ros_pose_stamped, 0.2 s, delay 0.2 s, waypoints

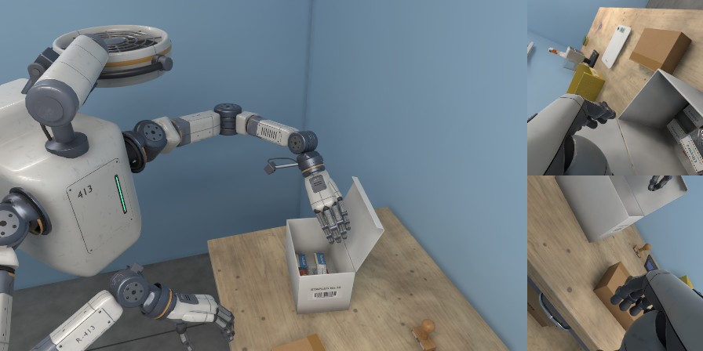R 380 -37 139, 27 -8 -96, 54 84 8, 58, tips 15 10 125, 21 84 125, 4 84 125, -12 84 122, -28 86 109. L 490 342 212, 33 15 -93, -56 82 -6, 96, tips 15 11 123, 21 -102 125, 4 -105 126, -13 -105 122, -28 -103 103. Camera 733 -409 891, -41 72 -56, 87 50 0
right_pose: {position: {x: 0.3795, y: -0.0371, z: 0.1390}, orientation: {x: 0.285, y: 0.948, z: 0.000, w: 0.143}}
right_gripper: {position: 0.0582}
right_thumb: {thumb_x: 0.0152, thumb_y: 0.0104, thumb_z: 0.1247}
right_index: {index_x: 0.0210, index_y: 0.0836, index_z: 0.1252}
right_middle: {middle_x: 0.0041, middle_y: 0.0836, middle_z: 0.1254}
right_ring: {ring_x: -0.0124, ring_y: 0.0839, ring_z: 0.1218}
right_little: {little_x: -0.0276, little_y: 0.0859, little_z: 0.1091}
left_pose: {position: {x: 0.4905, y: 0.3419, z: 0.2121}, orientation: {x: -0.296, y: 0.937, z: 0.024, w: 0.183}}
left_gripper: {position: 0.0960}
left_thumb: {thumb_x: 0.0149, thumb_y: 0.0107, thumb_z: 0.1233}
left_index: {index_x: 0.0208, index_y: -0.1024, index_z: 0.1253}
left_middle: {middle_x: 0.0039, middle_y: -0.1052, middle_z: 0.1259}
left_ring: {ring_x: -0.0127, ring_y: -0.1047, ring_z: 0.1215}
left_little: {little_x: -0.0280, little_y: -0.1032, little_z: 0.1027}

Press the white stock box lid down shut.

right_pose: {position: {x: 0.3798, y: -0.0369, z: 0.1388}, orientation: {x: 0.285, y: 0.948, z: 0.000, w: 0.143}}
right_gripper: {position: 0.0576}
right_thumb: {thumb_x: 0.0153, thumb_y: 0.0103, thumb_z: 0.1247}
right_middle: {middle_x: 0.0041, middle_y: 0.0831, middle_z: 0.1255}
right_ring: {ring_x: -0.0124, ring_y: 0.0840, ring_z: 0.1218}
right_little: {little_x: -0.0275, little_y: 0.0859, little_z: 0.1091}
left_pose: {position: {x: 0.5022, y: 0.3640, z: 0.2768}, orientation: {x: -0.431, y: 0.877, z: -0.020, w: 0.213}}
left_thumb: {thumb_x: 0.0149, thumb_y: 0.0126, thumb_z: 0.1233}
left_index: {index_x: 0.0208, index_y: -0.1061, index_z: 0.1246}
left_middle: {middle_x: 0.0040, middle_y: -0.1068, middle_z: 0.1257}
left_ring: {ring_x: -0.0127, ring_y: -0.1070, ring_z: 0.1216}
left_little: {little_x: -0.0279, little_y: -0.1041, little_z: 0.1019}
